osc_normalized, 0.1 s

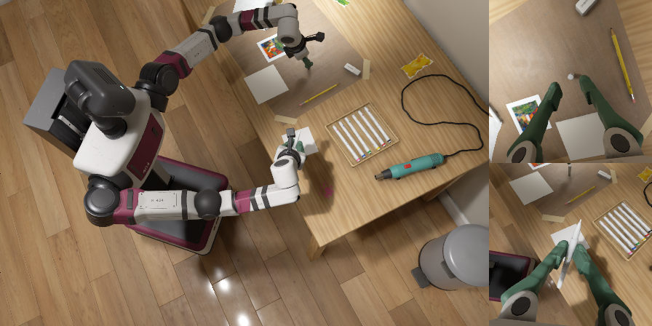R 526 177 904, -5 69 -72, 100 -3 -9, 9. L 461 534 837, 26 22 -94, 65 -76 0, 32. Camera 643 -309 2147, -19 29 -94, 94 32 -9

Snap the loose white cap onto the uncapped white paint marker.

[0.000, 0.000, 0.000, 0.000, 0.000, 0.000, 1.00, 0.000, 0.000, 0.000, 0.000, 0.000, 0.000, 0.37]
